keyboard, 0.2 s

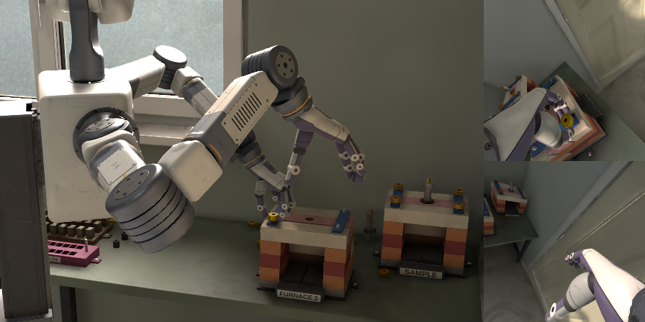R 142 405 1205, 0 100 0, 96 0 27, 96, tips 15 -12 123, 21 106 124, 4 106 125, -13 107 122, -28 104 102. L 84 689 1742, 0 100 0, -94 0 34, 29, tips 15 -25 124, 24 -69 126, 6 -69 125, -10 -40 66, -22 -39 60. Base. Camera 896, 0 30 95, 100 0 0

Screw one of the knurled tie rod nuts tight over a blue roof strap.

L> s1 q19
